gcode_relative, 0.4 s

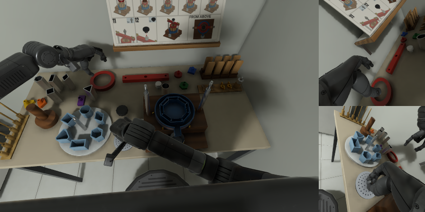R 289 124 68, 0 0 -100, 71 71 0, 5, tips 14 35 125, 24 55 127, 6 54 125, -10 41 57, -22 41 52. L 588 230 183, 21 -15 -97, -79 56 -26, 70, tips 15 -4 124, 23 -89 125, 6 -89 125, -10 -41 65, -22 -39 59. Base. Head -4 57. Camera 67 -3 658, 53 -4 -85, -8 -100 0

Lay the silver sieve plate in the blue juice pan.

T1 G91 G1 X10.4 Y-59.8 Z48.3 A0.8 B-0.1 C-1.3 S0.0
T1 M100 (thumb) 0.3 4.2 -1.0
T1 M100 (index) -0.4 -2.8 -1.8
T1 M100 (middle) -0.4 -1.1 -0.7
T1 M100 (ring) -0.8 2.6 -2.4
T1 M100 (little) -0.2 0.6 -1.0
T2 G91 G1 X0.0 Y0.0 Z0.0 A0.0 B0.0 C0.0 S69.8
